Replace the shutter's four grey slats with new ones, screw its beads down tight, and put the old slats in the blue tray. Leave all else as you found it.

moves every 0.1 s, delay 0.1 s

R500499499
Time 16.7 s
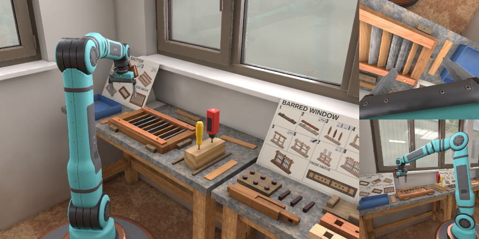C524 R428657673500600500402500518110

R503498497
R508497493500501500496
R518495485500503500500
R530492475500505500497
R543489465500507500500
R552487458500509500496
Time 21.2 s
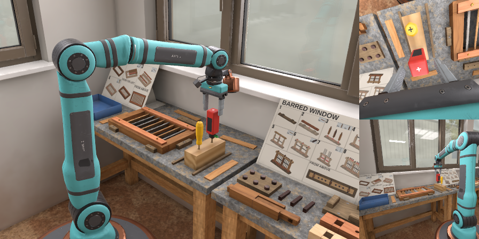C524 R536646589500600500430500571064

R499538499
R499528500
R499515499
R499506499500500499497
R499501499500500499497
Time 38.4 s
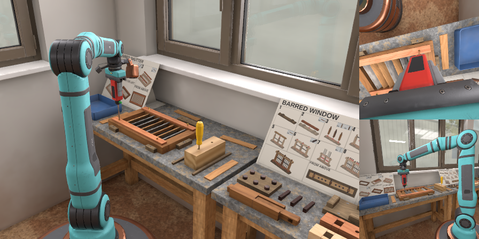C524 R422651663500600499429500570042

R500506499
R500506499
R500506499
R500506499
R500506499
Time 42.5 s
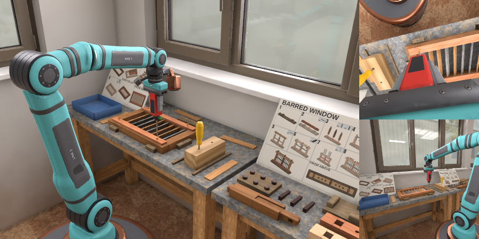C524 R475649609500600500429500570042

R499508500
R499511500
R499511500
hold
hold
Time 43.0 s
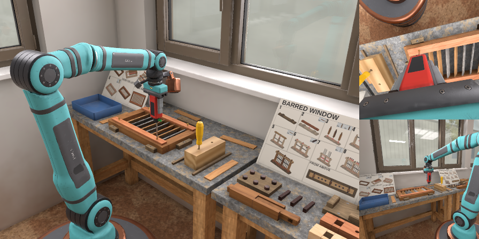C524 R474652609500600500429500570042

hold
hold
hold
hold
hold
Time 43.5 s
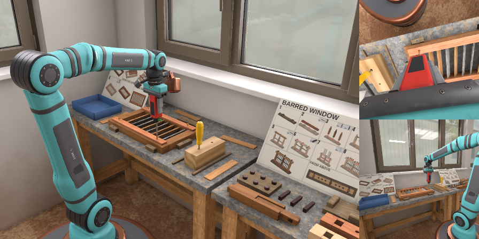C524 R474651609500600500429500570042

hold
hold
R500505499
hold
hold
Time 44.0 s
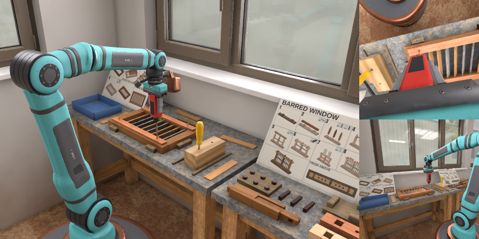C524 R474651609500600500429500570042

R500506499
R500506499
R500506499
R500506499
hold
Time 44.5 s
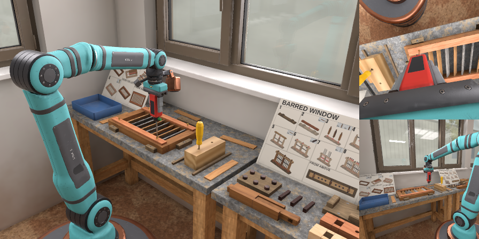C524 R474650609500600500429500570042

R499506499
hold
hold
R500507499
hold
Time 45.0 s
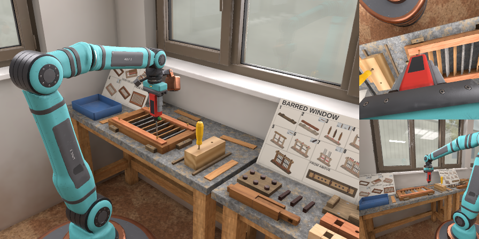C524 R474649609500600500429500570042

hold
hold
hold
hold
R500500499
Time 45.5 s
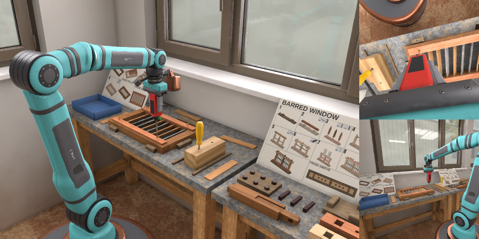C524 R474649609500600500429500570042

R500492499
R503490498
R507488496
R512491495
R517493493
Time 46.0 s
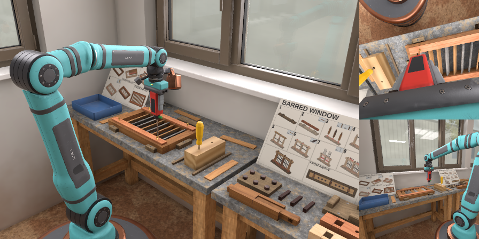C524 R476647609500600500429500570042

R529494489
R543493485
R558492480
R568491477
R573490474
